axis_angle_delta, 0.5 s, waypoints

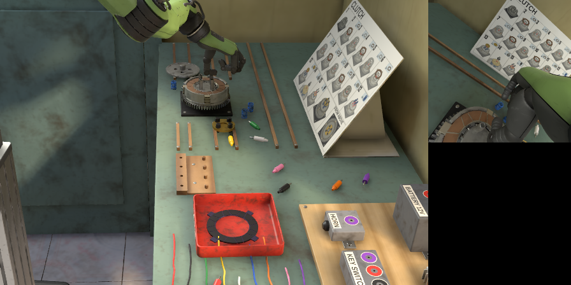R 364 -574 90, -2 -9 -100, 9 -99 9, 22, tips 17 21 106, 17 72 108, 6 43 74, -10 40 66. Base. Camera -1153 -595 814, 85 2 -53, 5 -100 3

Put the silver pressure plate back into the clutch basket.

position: 0.0 -0.1 2.1; rotation: -0.96 0.02 -0.29 1.7; gripper: 2.2; thumb: 0.0 0.0 0.0; index: 0.0 0.0 0.0; middle: 0.0 0.0 -0.1; ring: 0.0 0.0 0.0
base: 0.0 0.0 0.0
